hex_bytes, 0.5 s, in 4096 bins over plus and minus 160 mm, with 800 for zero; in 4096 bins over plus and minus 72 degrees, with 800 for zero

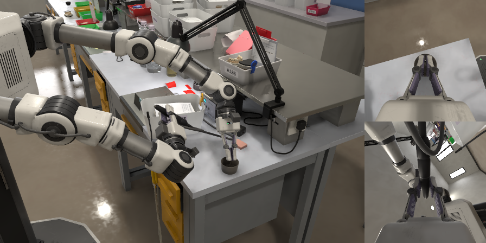R -55 507 888, -17 -19 97, -68 74 2, 20. L 157 677 887, 8 79 -61, -99 -1 -14, 4. Camera 738, -1 52 85, 100 1 0

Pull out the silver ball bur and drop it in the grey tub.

800800800800800800FFF7B78028638047F0806CE5
